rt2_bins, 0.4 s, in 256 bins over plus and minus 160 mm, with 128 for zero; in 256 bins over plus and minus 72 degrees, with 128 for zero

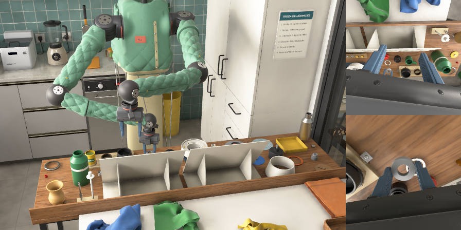R 556 -74 870, 0 0 -100, 40 92 0, 45. L 918 -212 1233, 0 0 -100, -27 -96 0, 64. Base. Camera 2303 -352 2081, -85 20 -48, 23 97 1

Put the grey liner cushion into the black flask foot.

0 101 61 141 128 128 111 162 128 128 128 128 128 128 106 128 128 128
